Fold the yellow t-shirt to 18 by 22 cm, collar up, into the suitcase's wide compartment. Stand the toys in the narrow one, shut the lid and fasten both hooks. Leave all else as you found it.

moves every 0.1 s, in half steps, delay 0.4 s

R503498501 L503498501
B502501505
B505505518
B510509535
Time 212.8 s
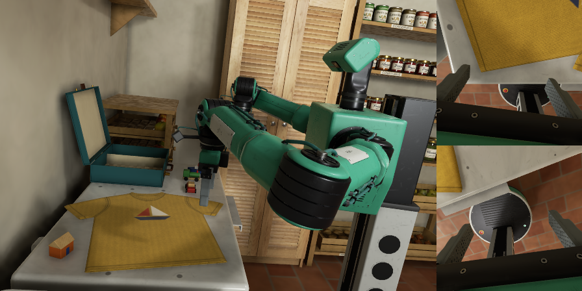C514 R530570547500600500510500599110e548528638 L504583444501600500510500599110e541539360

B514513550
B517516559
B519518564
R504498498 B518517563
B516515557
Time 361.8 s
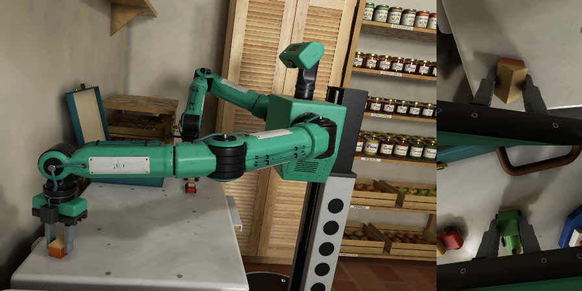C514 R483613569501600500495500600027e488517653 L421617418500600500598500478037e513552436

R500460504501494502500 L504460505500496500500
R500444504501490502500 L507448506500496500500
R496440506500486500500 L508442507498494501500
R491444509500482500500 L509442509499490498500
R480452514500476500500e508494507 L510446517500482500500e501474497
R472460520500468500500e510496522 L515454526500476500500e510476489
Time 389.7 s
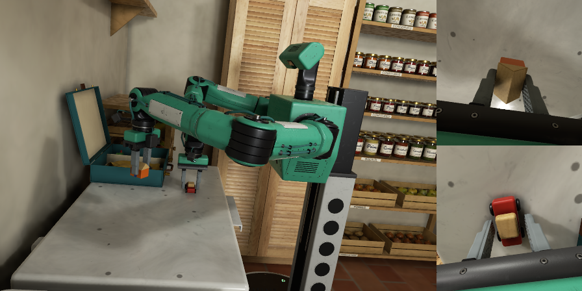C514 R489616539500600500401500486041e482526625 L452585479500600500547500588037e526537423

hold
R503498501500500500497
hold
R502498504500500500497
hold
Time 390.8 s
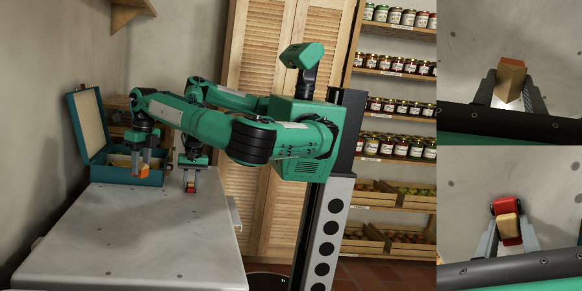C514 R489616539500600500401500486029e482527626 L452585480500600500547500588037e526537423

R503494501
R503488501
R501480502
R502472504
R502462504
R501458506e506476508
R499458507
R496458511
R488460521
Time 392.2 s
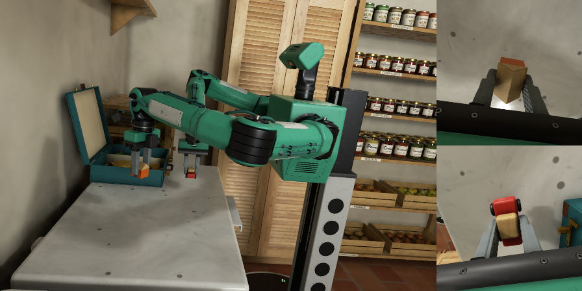C514 R488601542500600500401500486029e484519631 L452585479500600500547500588037e526537423

R451486565500502500500e513504556
R454494561e511510552
R455498561e510512546
R455498561501502502500e511512543
R455498561e512510539
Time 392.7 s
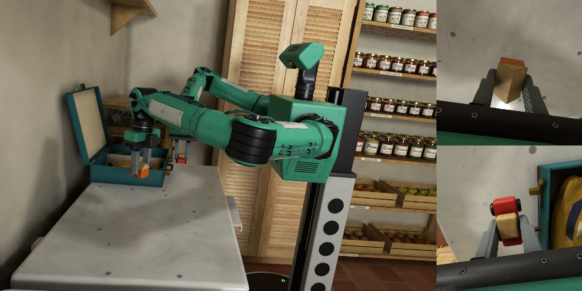C514 R474592559500600500401500487029e488516651 L452585480500600500547500588037e526537423

R454498561500502500500e512510536
R454498561e512512534
R453498560500502500500e510514531
R453498560e509510524
R454500557
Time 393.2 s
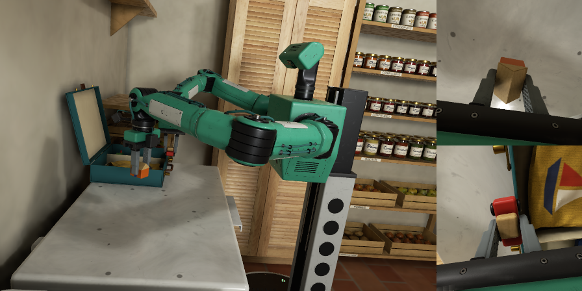C514 R462592574500600500401500489029e491518661 L452585480500600500547500588037e526537423

R454498553501502502500
R453500551
R449508551500502500500
R446518550
R452530540e490522493
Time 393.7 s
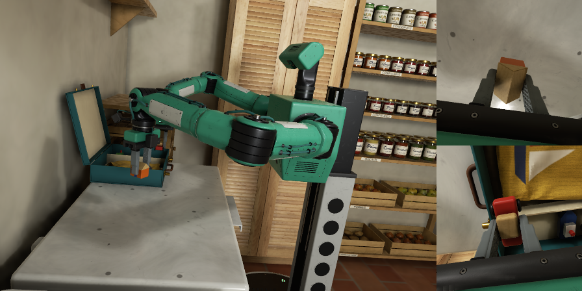C514 R448592590500600499401500490029e495521670 L452585480500600500547500588037e526537423

R464538528501502502500e489522490
R481544516e489522490
R494548505
R500546500
R502542499
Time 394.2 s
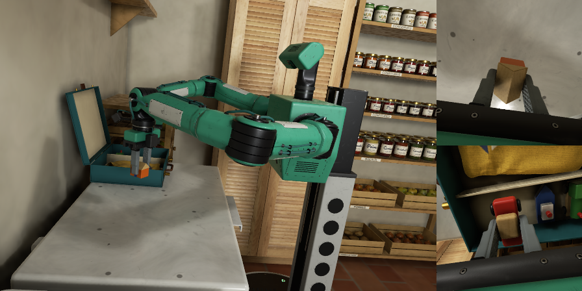C514 R433597603501600499400501491029e495525672 L452585480500600500547500588037e526537423

R503532501
R503526501
R503516501
R503508501
R503504501
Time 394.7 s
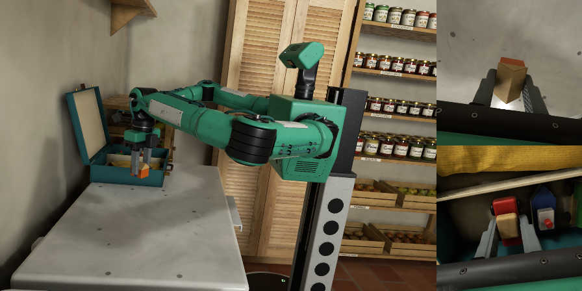C514 R430609605500600500400500492029e493532671 L452585480500600500547500588037e526537423

hold
hold
hold
hold
hold
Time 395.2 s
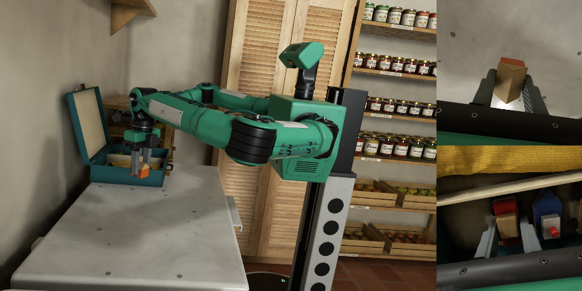C514 R430614605500600500400500492029e492534671 L452585480500600500547500588037e526537423

R502496499
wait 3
R502500499
R502502499
R503504501
R503506501
R503506501
R503498501
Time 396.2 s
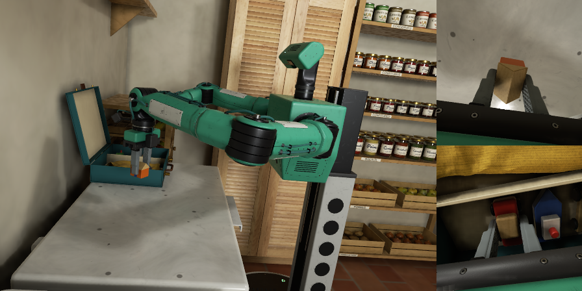C514 R430614605500600500400500492029e492534671 L452585480500600500547500588037e526537423

hold
hold
hold
hold
hold
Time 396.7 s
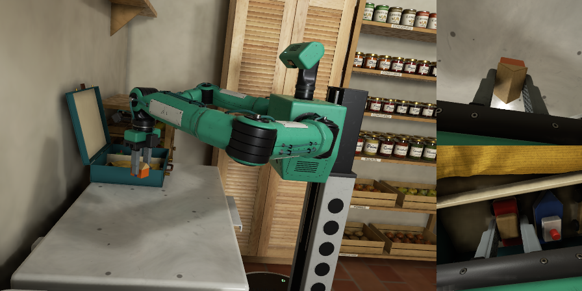C514 R430615605500600500400500492029e492535671 L452585480500600500547500588037e526537423

R503498501500500500512
hold
hold
hold
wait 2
R501492502
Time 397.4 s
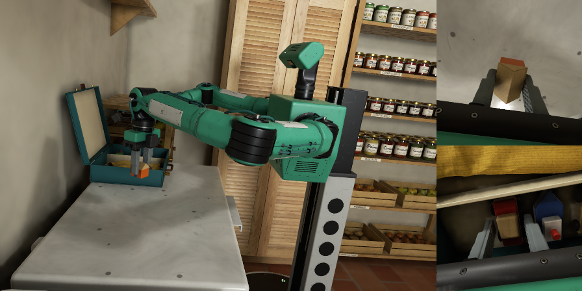C514 R430615605500600500400500492041e492535671 L452585480500600500547500588037e526537423

R503482501 L502498504
R503470501 L503498505
R503458501 L502498508
R500446500 L501498511
R500436500499504503500e504472498 L501500515500498500500
R497430499499514507500e508468503 L501502522500494500500
R495424498497524512500e511464506 L503502530500492500500
R491420495495528518500e515460508 L503502540500492500500
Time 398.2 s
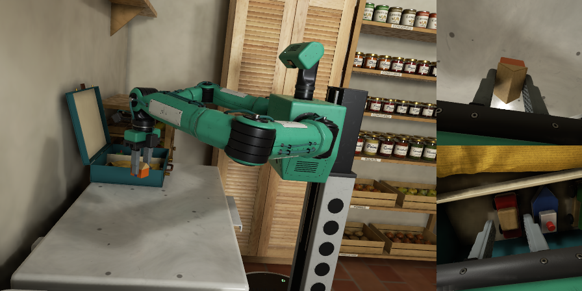C514 R430609605500600500400500492041e493532672 L452585481500600500547500588037e526537423

R489418494495530518500 L504504547500492500500
R487422495495532518500 L502504552500490500500
R486426493495532518503 L501504555501490502500
R484428490491530518500 L502504556501490502500
R483430488487528519503e511472499 L502504556500490500500
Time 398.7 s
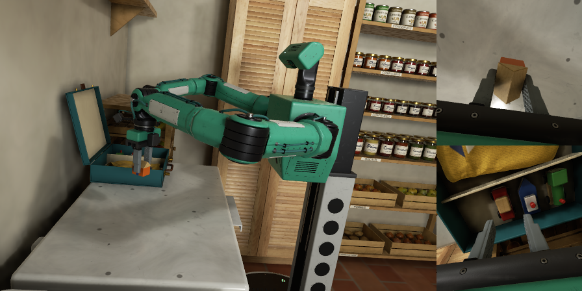C514 R428589604490600498401491508041e496522674 L452586488500600500543500590037e522537426

R482434486485526520500e510474498 L501504559500490500500e466496536
R481434483485526520503e506478493 L500504562500490500500e465496538
R479438479484526518500e501480488 L498504563500490500500e467500542
R477440475484528518504 L499506564502490499500e467500547
R476440476485528520500 L498504567502490499500e467500548
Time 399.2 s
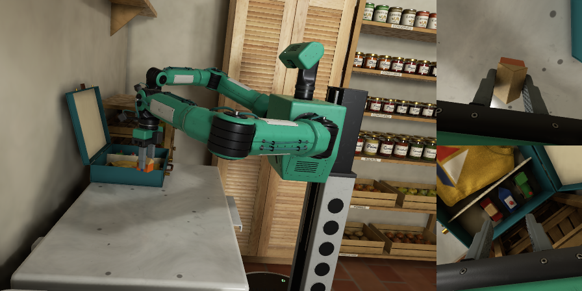C514 R423567601471595495412475540047e501512675 L452588504500600500533500594037e513537436

R476442476485526520503 L499502569501490502500e466502554
R476444476485526520500 L499502573501490502500
R476450478485528520503 L499504573500490500500
R474452477485528520500 L498504576500488500500
R474454477484526518500 L496504577501488502500
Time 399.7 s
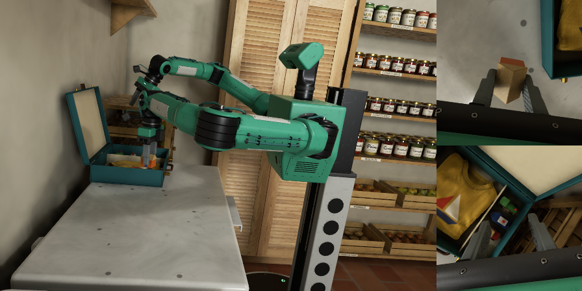C514 R417552596454588492429469563054e502507673 L451589521501600500524500597037e506536446

R474454477483522517500 L497502579501490502500
R475456474483516517504 L497500583500490500500e475498574
R473458475483514515500 L497500588500490500500e477496579
R471458476481516516500 L498500594501490502500e479498587
R468460475481516516500e490492469 L496500595501490502500
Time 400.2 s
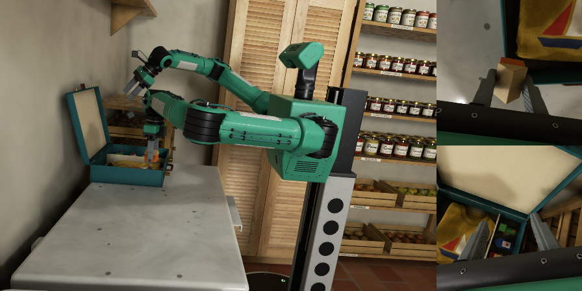C514 R409539589437577494454469583060e501502667 L449591542500600500514500599037e497537462

R470464474483514515504 L496500595500490500500
R473466475483516515500 L496502595500490500500
R473472475481516516500 L496504595503490501500
R475478479483514515500 L496502586503492501500
R478482482485512511500 L497506579501492502500
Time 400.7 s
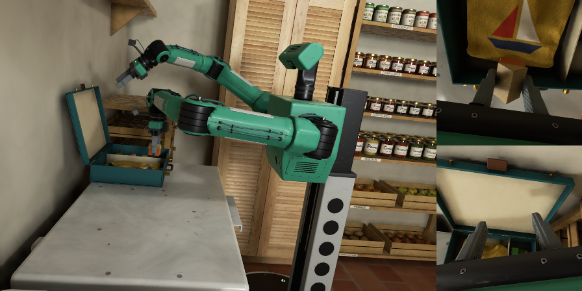C514 R400526582424565492474481595068e498499659 L447591570500600500503500600037e490536490

R483486483489508510500 L497514570
R488490488491506509500 L499520558501496502500e509510571
R490494489492504506500 L500522547
R493496490495502504500 L500520538501498502500
R498496492497502504500 L500516524
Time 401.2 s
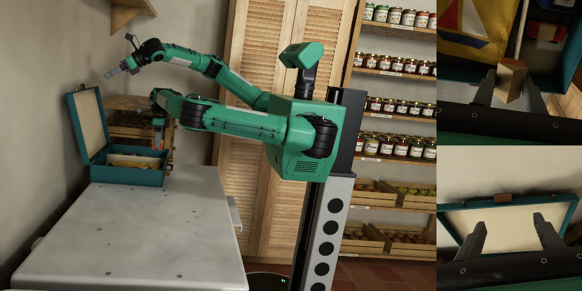C514 R392520576416554493488495599068e496500653 L446594595500600500494500600037e491539515

R500496496 L500508513
hold
hold
hold
hold
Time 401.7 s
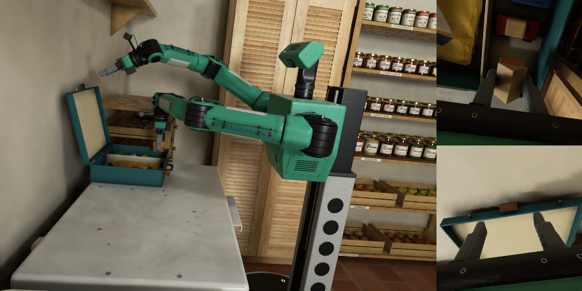C514 R389520574414550493491500600068e495500651 L445599605500600500492500600037e493541525

hold
R503498496 L505496496
L504496494
hold
hold
hold
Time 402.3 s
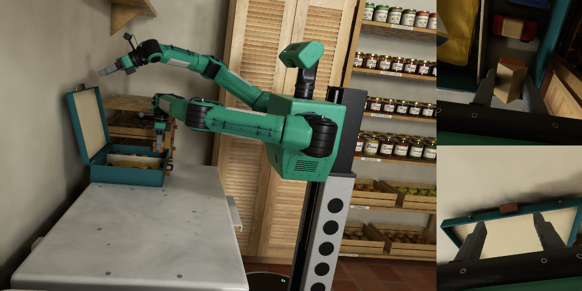C514 R389520574414550493491500600068e495500651 L445600606499600500492500600037e493542526

R504498498498500501500 L504510500499498498500
L504522500
L504530498
L503534496502500499500
L504538498
